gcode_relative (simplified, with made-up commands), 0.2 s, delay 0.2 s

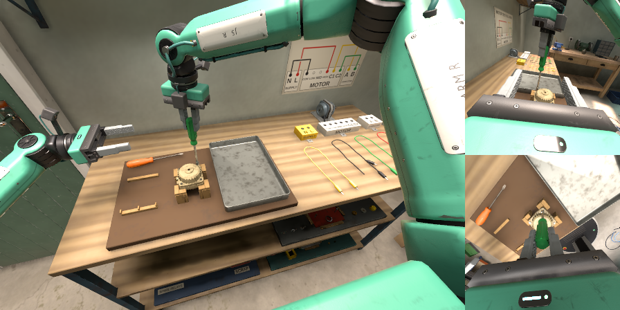R 614 -25 269, 1 1 -100, -52 -85 -1, 21. L 618 152 259, 0 -100 2, -100 0 0, 75. Base. Camera 136 -20 582, 71 -19 -68, -26 -97 0

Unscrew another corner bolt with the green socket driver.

T1 G91 G1 X-0.1 Y0.3 Z0.1 A-0.1 B-0.1 C23.2 S0.0
